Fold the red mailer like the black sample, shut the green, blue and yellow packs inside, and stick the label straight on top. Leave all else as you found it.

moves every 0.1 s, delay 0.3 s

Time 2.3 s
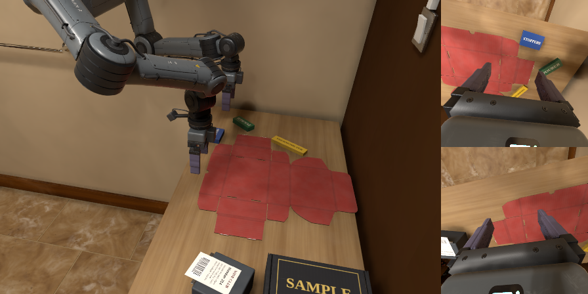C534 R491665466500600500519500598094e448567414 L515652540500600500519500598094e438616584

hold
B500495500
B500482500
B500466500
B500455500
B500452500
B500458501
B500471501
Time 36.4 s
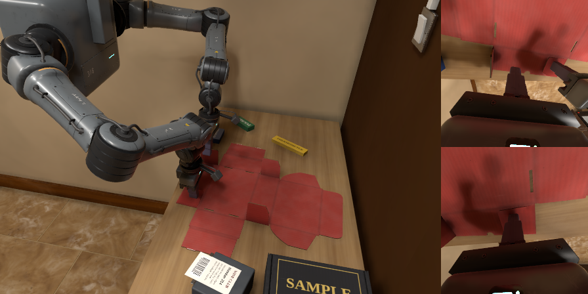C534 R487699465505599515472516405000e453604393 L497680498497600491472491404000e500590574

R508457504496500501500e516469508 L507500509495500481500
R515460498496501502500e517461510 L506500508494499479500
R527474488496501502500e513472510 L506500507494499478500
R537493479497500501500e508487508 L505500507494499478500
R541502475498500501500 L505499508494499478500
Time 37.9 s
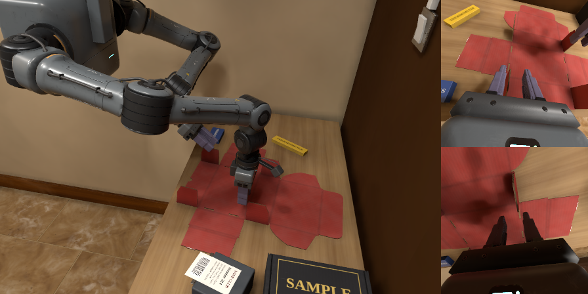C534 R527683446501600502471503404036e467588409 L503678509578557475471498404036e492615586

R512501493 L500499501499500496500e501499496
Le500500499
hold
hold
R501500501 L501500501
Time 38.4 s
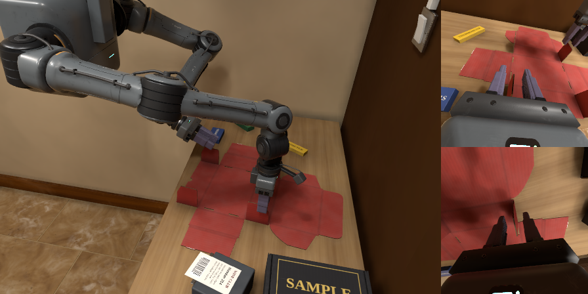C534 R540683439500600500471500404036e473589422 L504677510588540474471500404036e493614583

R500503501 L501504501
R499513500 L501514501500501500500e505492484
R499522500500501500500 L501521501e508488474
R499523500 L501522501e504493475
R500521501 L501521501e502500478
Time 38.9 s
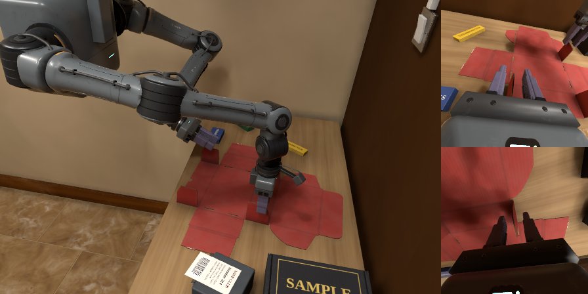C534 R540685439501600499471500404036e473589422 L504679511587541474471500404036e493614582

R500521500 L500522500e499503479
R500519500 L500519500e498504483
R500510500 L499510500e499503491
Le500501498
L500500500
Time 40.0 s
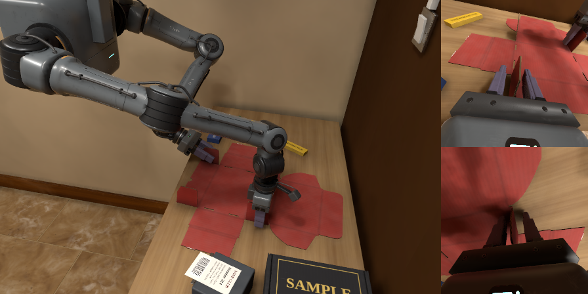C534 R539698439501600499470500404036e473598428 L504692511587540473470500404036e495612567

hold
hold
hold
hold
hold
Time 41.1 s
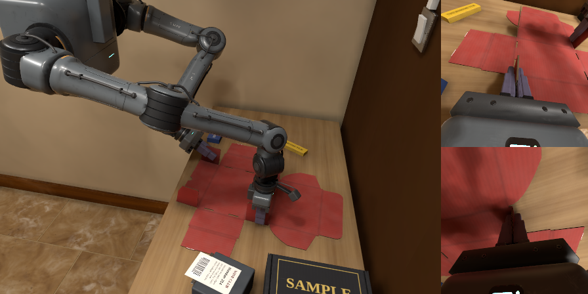C534 R539698439501600499470499405006e473598428 L505692511581553474470500405007e498602562

L507501497507500522500e505488538
L507501496507500521500e503501536
L508502496506500521500e502509531
L508503496506499521500e501515522
L508504496506499520500
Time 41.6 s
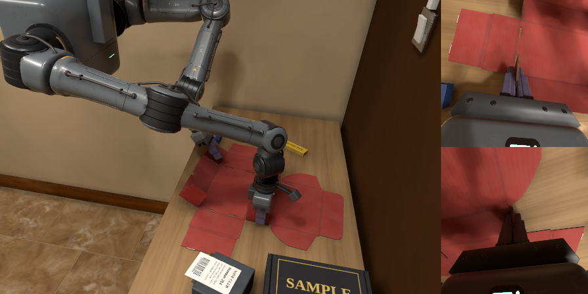C534 R540698439501600499470499405006e473598428 L509691510554583483470500405007e500576564

L507505496506499520500
L507506497506499520500
L506507497507499520500
L506508497507500520500
L505509497507500520500
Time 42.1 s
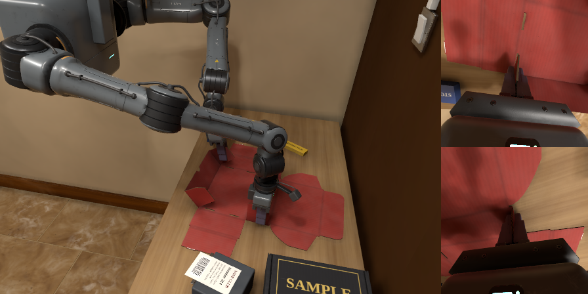C534 R540698439501600498470499405006e473598427 L513692508517598495470500405007e501579572

L505510498507499519500
L504509498506499517500
R499500502501500500500 L502507498503499510500
hold
L500503499500500500500
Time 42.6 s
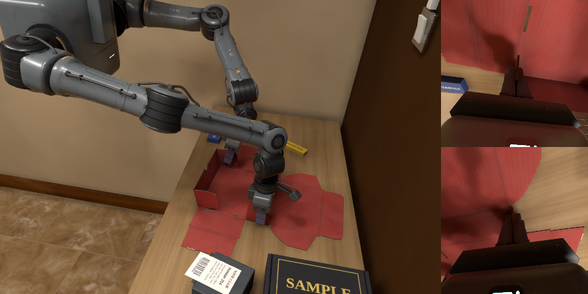C534 R540698439501600499470499405006e473598427 L516694507476597508470500405007e499586555

hold
hold
L499503499499499499511
hold
hold
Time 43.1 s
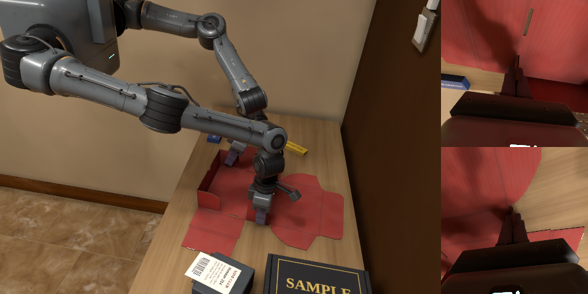C534 R540698439501600499470499405006e473598427 L517695507466594511470500405007e497589547

hold
hold
R500500499
hold
L501500500
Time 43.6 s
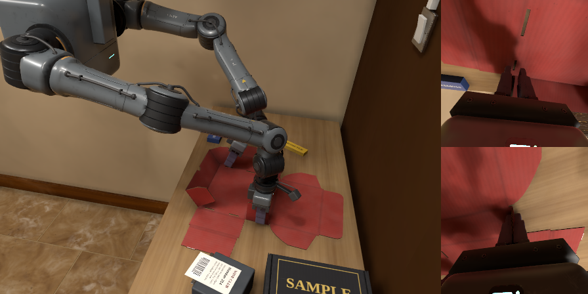C534 R539698440501600500470500405006e473598427 L516696507467594510470499405018e498589548

hold
hold
R499498499497500494500 L505479499
R498495500495500487500 L510458497500499500500
R498494500495500484500 L513451494500495498500
R497494501495499484500 L513457494500488497500
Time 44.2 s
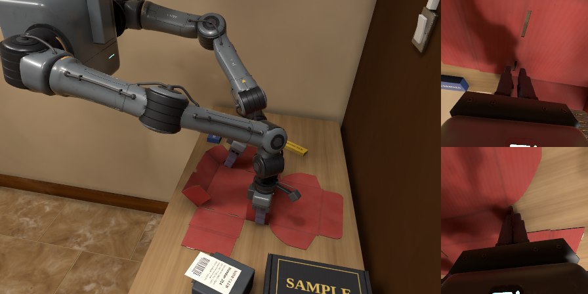C534 R539698439501600500470500405006e473598427 L517696507467594509471499404018e498589548

R497494502495499483500 L515473495499479495500
R497494503495500483500 L516489494498472493500
R496495502495500484500 L515498493498468492500
R496495502494500484500 L515500493498468492500
R496495501494500483500e491500488 L516500494498468492500e503504523
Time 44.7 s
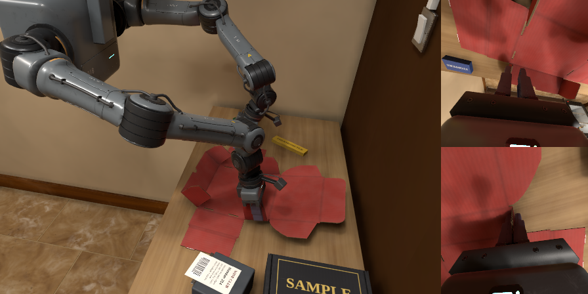C534 R538695439528596491470500404006e465595407 L524675504471596503489500401018e499577554

R496496502494499483500e493499490 L516500495498468491500
R495497502494500484500 L516500495498468491500
R494497502494500484500 L516501495498468492500
R494497502494500483500 L516500496498468492500
R494497501494500483500 L516500496498467491500
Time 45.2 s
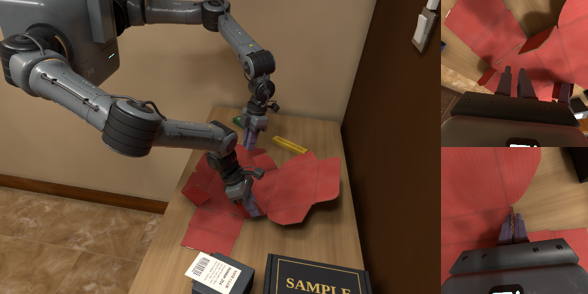C534 R536692440555582483470500404006e460594399 L533674501490599488548494412018e501580568

R494498502494499484500 L516500497498467491500
R495498502495499485500 L515501497498470492500
R497499501497500491500 L509505498499482495500
R499501500498500497500 L503510500
L501511501
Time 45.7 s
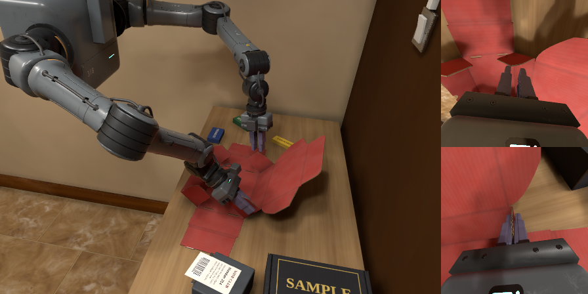C534 R533689442577559476470500405006e460595398 L542674499516598486588480457018e500585572

L500511500e499502500
hold
L499505500500500500500
hold
hold
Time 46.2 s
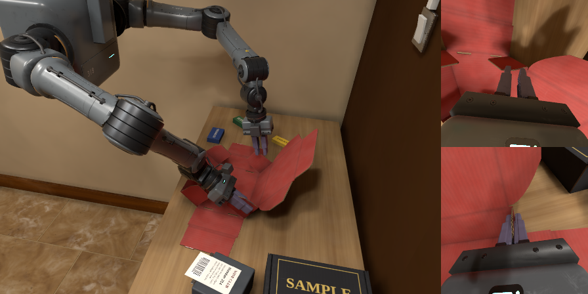C534 R531689442581553475470500405006e461594400 L544678499522597488593476471018e500587570

R499500500500500500500
hold
hold
R500500500
R500500500500500500511
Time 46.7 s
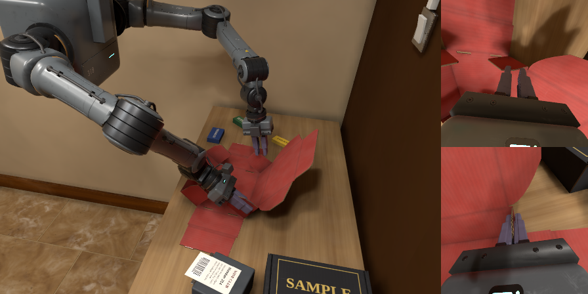C534 R531689442581553475470500405006e461594400 L545678499522597488593476471017e500587570

hold
hold
hold
hold
hold
hold
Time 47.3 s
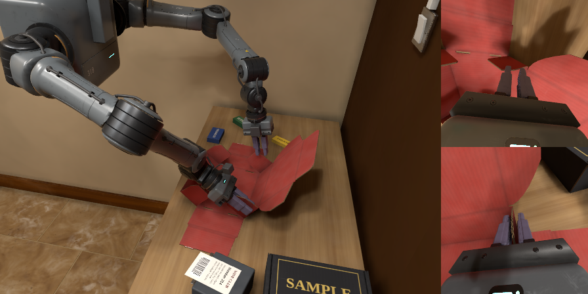C534 R532689442581553475470500405017e461594400 L545678499522597488593475472017e500587570

hold
hold
hold
R498501500499500499500
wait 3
R491482503506498508536 L493507503499500498500
R484465506513496516500e468487460 L488508505498500496500
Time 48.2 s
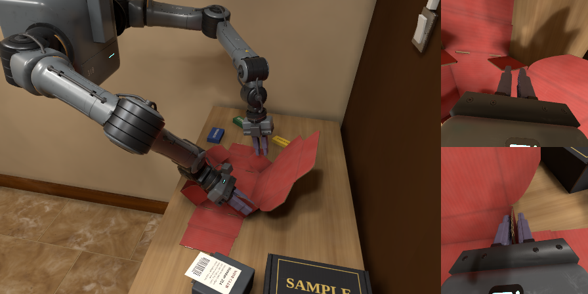C534 R531689442581552475470500405017e462594401 L545678499522597488593475472017e500587570

R480464505517495521500e468483464 L486509504498500494500
R477474507519495525500 L487510504498500493500
R476485508520497526500 L488510505498501493500
R476494507521501525500 L489510505498501493500
R479498507522510522500 L489511504497500493500
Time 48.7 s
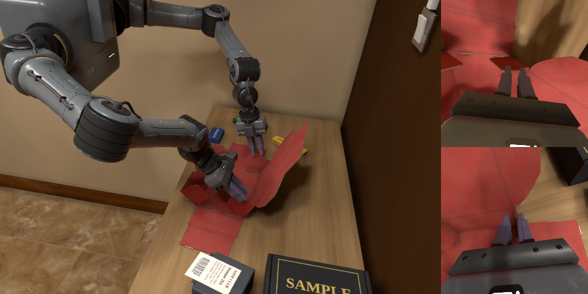C534 R525677444566574491475511404019e452589388 L541679500530594486590467473017e500588575

R480499507521518519500 L490511504497500493500
R481499507519523515500 L491512504498500493500
R481498507516526512500e492501494 L492512503498500493500
R479499507511530507500 L494511502
R479499507506533503500 L497511502
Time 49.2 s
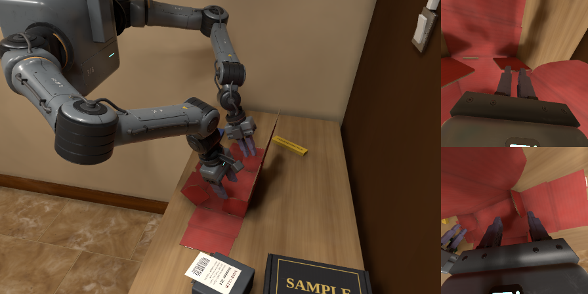C534 R513674448533593517450532420053e445586382 L535682502542589482585454474017e499590583

R478500508503533501500
R478499508501534501500 L497511502
R478499508501534501500
R478499508500534500500e525496519
R478501508500533500500e532485527
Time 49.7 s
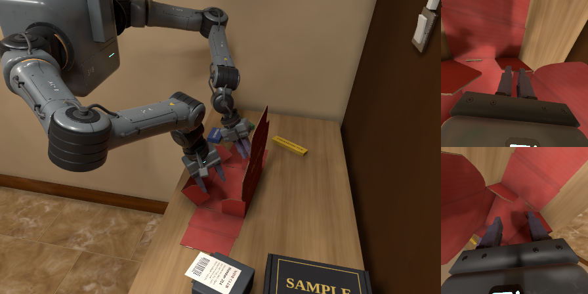C534 R501673451534593512413536467053e443588380 L534684502547586480582449475016e498593585

R480504507500531500500e535477532
R486514504500521500500e527482527
R494522501500511501500e515495518
R503515497501504503500e504499504
R511503495502501505500e497498496
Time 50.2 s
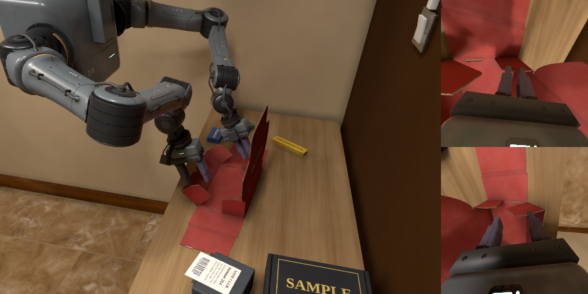C534 R491674455536593492410537522053e456583392 L534684502547586480582449475016e498593585

R516498493502500506500
R516500494502500506500
R515502494502500507500
R515503494503500508500
R515505494503500509500
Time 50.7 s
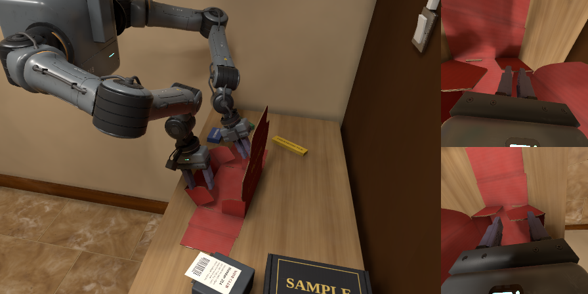C534 R495679453528596492409529529053e459581395 L534684502547586480582449475016e498593585

R514507494503500509500
R514508495504500509500
R513509495504500509500
R510510496502500508500
R507511497501500505500
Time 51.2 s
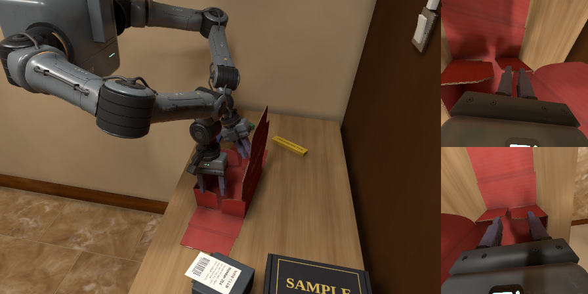C534 R504681450511599497405512530053e460582396 L534684502547586480582449475016e498593585

R504511497501500502500
R505514497
hold
R502514498
hold
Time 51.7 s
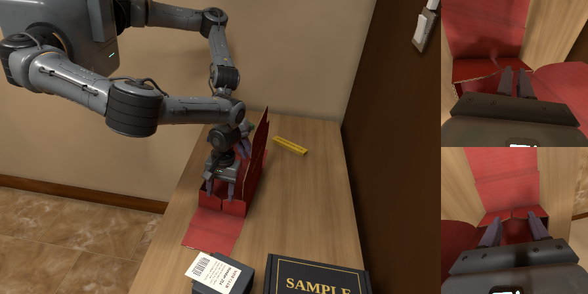C534 R508684449498600501404498529055e462584401 L534684502547586480582449475016e498593585

hold
R502513498 L495494513503508502540
R503512498 L494480526505516504540
L501480536507525506540
L504493542510534508540e491476536
Re502503502 L505500544512538508528
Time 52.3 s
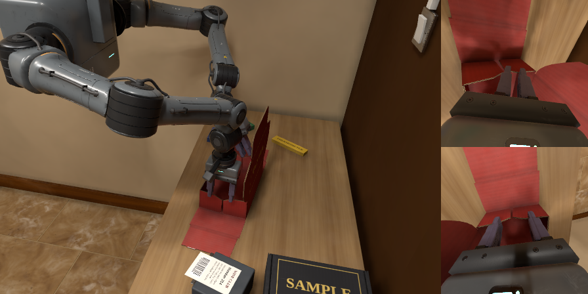C534 R509684449498600501404498529055e463584401 L532682505544587479581451467018e498591587

L505501545512539508500
L506501545511539508500
L505504546511538508500
L506507545512538507500
L508514543512538506500
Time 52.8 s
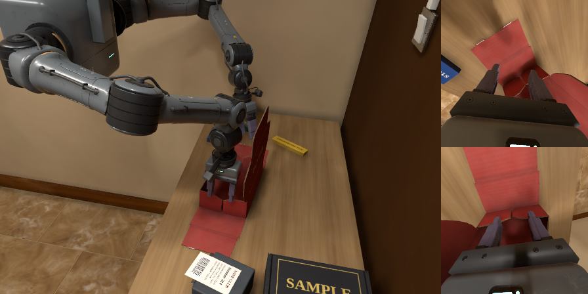C534 R509684449498600501404498529055e463583401 L534679529515596477547473416062e493579603

L510528537512536503500e509509479
L510539529511532499500e508517476
L505529516507520499500e506514484
Le503505495
L501500502
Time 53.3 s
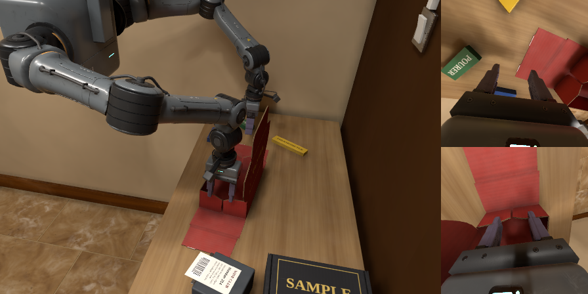C534 R509684449498600501404498529055e463583401 L538688551495600496482495402062e495577598

hold
L501503500
L505514500500501500500e502515495
L509525501500502500500e500524492
L506521501
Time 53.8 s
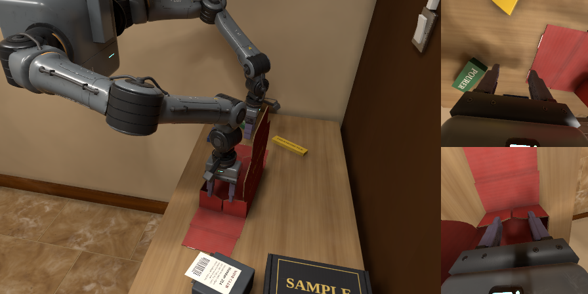C534 R509684449498600501404498529055e463583401 L539693554495600501471499404062e497580594

L502511500
L499505496
L497504492
L497502492
L497500492
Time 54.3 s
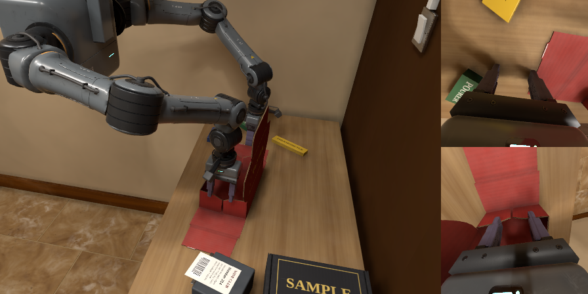C534 R509684449498600501404498529055e463583401 L541701554495600501469500405062e497588591

L497494493
L497488493498500501500
L496484490493500502500
L495484487488501504500
L493485483484501506500
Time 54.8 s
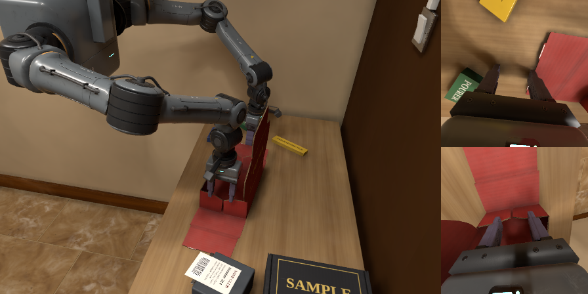C534 R509684449498600501404498529054e463583401 L541699552495600502469500405060e498587590

L491488478483500506500
L489495473485500505500
L488502468488501504500
L489505471491501502500
L491502475492500501500
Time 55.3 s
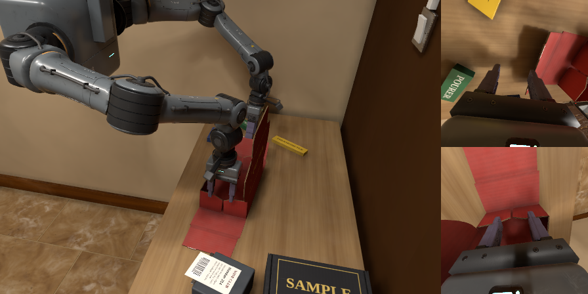C534 R509683449498600501404498529054e463583401 L539691547489597479470477407061e495585599

L492497475487500500500
R498512499 L494491474482501499500
L496489476480501498500
L497490475479502497500
L496491473480503496500
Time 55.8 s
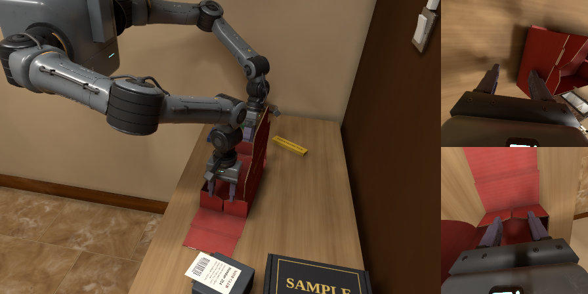C534 R509684449499600501404498530054e463583401 L535691531487590459470457415062e494590601

L497490471483502494500
L497490469488501492500
L496492470493500490500e500503500
L495493470498499490500e502501496
L494494473501498491500e503500494
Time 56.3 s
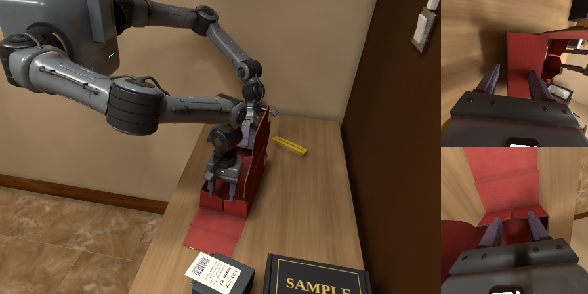C534 R509684449499600501405499530054e463583401 L534685516492572431461434436062e489597609

L496497484501499494500
L498500495
hold
hold
L499501494502499498500
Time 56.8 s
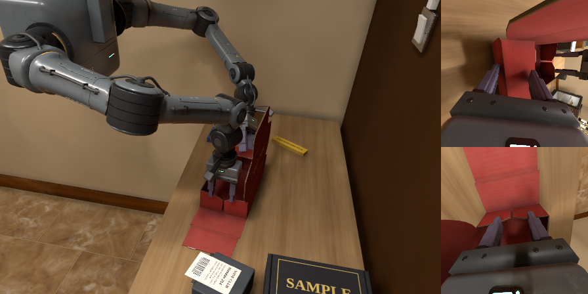C534 R509684449499600501405499530054e463583401 L532682503503571429452439437063e489597607

L498501488504498497500
L497500486504498496500
L498501487505497496500
L498503490510495495500
L499506494515493494500
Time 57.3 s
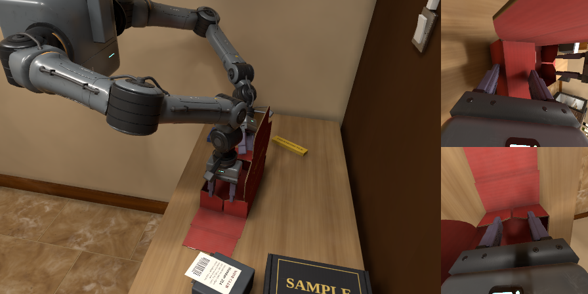C534 R509684449499600501405499530054e463583401 L532682500507573432452443434063e490597605

L498508495517492494500
L497509496517492494500
L497510498517492494500
L497512499517492494500
L498513500518492495500
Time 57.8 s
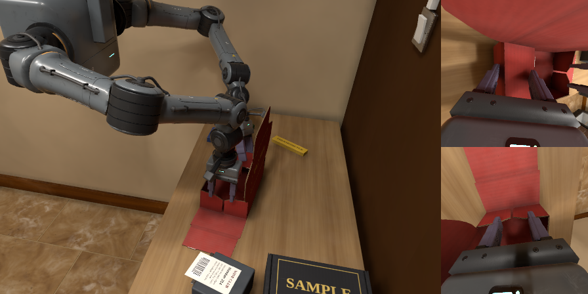C534 R509684449499600501405499530054e463583401 L532684497522586454457466417063e495594596

L498512501517492496500
L498508501510495497500
hold
hold
hold
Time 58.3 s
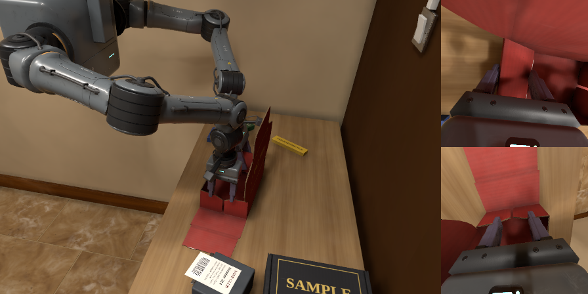C534 R509683449499600501405499530055e463583401 L532688496536592486468498405064e500592575

L500504504500500500460
L502505507500500499460e500500505
L504506510500500498460e500499507
L505505512500500498500e500498508
L505504512500500498460e500499510
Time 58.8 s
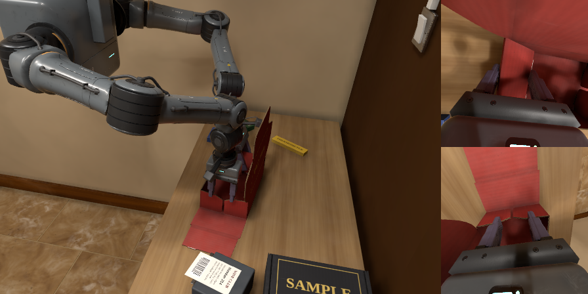C534 R509683449499600501405499530055e463583401 L532689497537592487468499405063e500592573

L505504511500500498465
L503503507
hold
hold
hold
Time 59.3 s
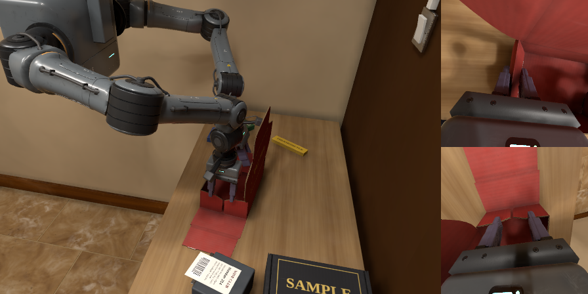C534 R509683449499600501405499530055e463583401 L534690501540591485468498405022e499592577

hold
L501503503
R498510499 L501507503
R498507499 L501511503
R498505499 L501515502
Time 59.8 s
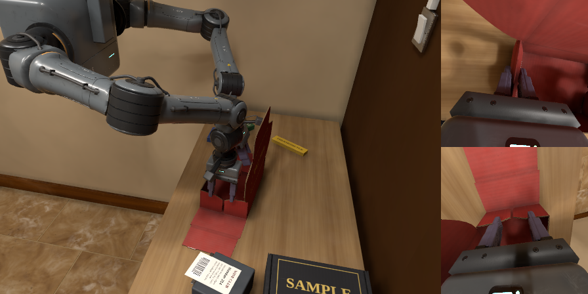C534 R509683449499600501405499530055e463583401 L534690501539591484468498405019e499592578

R498503499 L501519502
R498502499 L500521501
L499521501502499499500
L498521501
L497520501
